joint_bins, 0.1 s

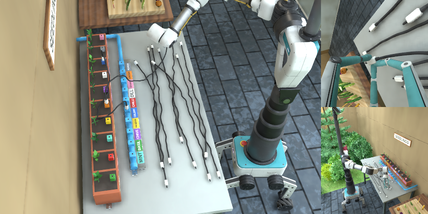R joints 92 43 -120 91 72 -101 16, 561 -474 864, -20 -67 -71, 76 35 -54, 10, tips 0 -13 198, -6 7 194, -11 4 198. Torso joints 359. Base. Camera 602 1166 2294, 0 -62 -78, -100 0 0

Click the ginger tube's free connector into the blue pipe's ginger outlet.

134 131 133 130 134 129 132 49 128 128 128 128 128 128 128 128 128 128 128 128 128
